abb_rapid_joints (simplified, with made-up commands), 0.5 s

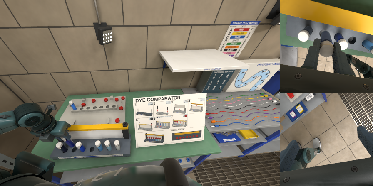R joints -67 48 21 135 -149 52 -152, 201 -368 864, 33 1 -94, -2 -100 -1, 110. L joints 96 112 -119 135 66 -70 45, 244 425 967, 12 4 -99, 30 -95 0, 24. Torso joints 500. Base. Head 15 40. Camera 111 22 1438, 74 20 -64, 26 -97 0
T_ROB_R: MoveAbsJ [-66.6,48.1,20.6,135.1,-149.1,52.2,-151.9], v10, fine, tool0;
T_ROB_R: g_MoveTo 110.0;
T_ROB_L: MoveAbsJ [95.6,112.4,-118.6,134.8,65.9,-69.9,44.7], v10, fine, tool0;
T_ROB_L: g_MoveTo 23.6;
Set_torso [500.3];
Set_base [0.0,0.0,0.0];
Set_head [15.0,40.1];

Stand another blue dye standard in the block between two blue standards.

T_ROB_R: MoveAbsJ [-66.5,48.1,20.4,135.0,-149.3,52.1,-151.9], v10, fine, tool0;
T_ROB_L: MoveAbsJ [94.8,111.2,-123.0,133.3,62.4,-65.7,45.9], v50, fine, tool0;
T_ROB_L: g_MoveTo 0.0;
Set_torso [501.2];
Set_base [0.0,0.2,0.0];
